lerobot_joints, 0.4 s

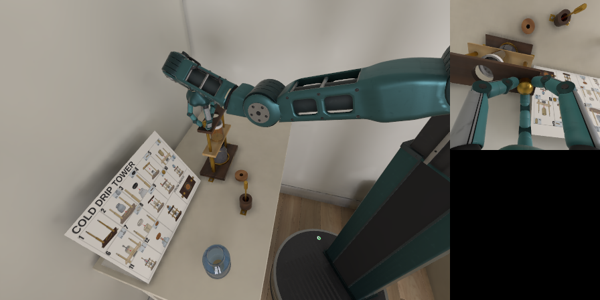R joints 47 61 46 -42 -108 -97, 417 -462 1013, 0 0 -100, 80 60 0, 25, tips 0 -21 151, 19 11 152, -17 10 152. Torso joints 698. Base. Camera 495 161 1474, -16 -70 -70, -96 28 -7
{"j1.pos": 46.9, "j2.pos": 61.2, "j3.pos": 46.1, "j4.pos": -42.0, "j5.pos": -107.5, "j6.pos": -96.8, "grip.pos": 17, "thumb_x.pos": 0.0, "thumb_y.pos": -21.4, "thumb_z.pos": 150.8, "index_x.pos": 19.3, "index_y.pos": 11.1, "index_z.pos": 151.7, "middle_x.pos": -16.8, "middle_y.pos": 9.7, "middle_z.pos": 152.2, "t1.pos": 698.0, "forward.pos": 0.0, "left.pos": 0.0, "turn_left.pos": 0.0}

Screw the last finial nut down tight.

{"j1.pos": 48.7, "j2.pos": 49.0, "j3.pos": 73.0, "j4.pos": -28.0, "j5.pos": -92.0, "j6.pos": -142.1, "grip.pos": 18, "thumb_x.pos": 0.0, "thumb_y.pos": -24.8, "thumb_z.pos": 151.9, "index_x.pos": 20.6, "index_y.pos": 12.3, "index_z.pos": 151.7, "middle_x.pos": -16.2, "middle_y.pos": 9.8, "middle_z.pos": 151.9, "t1.pos": 698.0, "forward.pos": 0.0, "left.pos": 0.0, "turn_left.pos": 0.0}
